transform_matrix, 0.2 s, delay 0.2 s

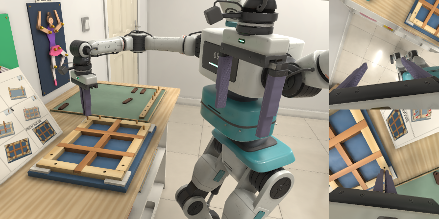R 551 -297 82, 0 0 -100, 37 -93 0, 7. L 300 322 313, 0 0 -100, 0 -100 0, 128. Base. Camera 634 703 537, -36 -84 -41, -92 38 3
right matrix: 0.929 0.370 0.001 0.551 0.370 -0.929 0.003 -0.297 0.002 -0.002 -1.000 0.082; gripper: 0.007
left matrix: 1.000 0.002 0.001 0.300 0.002 -1.000 0.000 0.322 0.001 0.000 -1.000 0.313; gripper: 0.128
base: 0.000 0.000 0.000

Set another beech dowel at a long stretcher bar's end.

right matrix: 0.929 0.369 0.001 0.559 0.369 -0.929 0.003 -0.294 0.002 -0.002 -1.000 0.076; gripper: 0.000
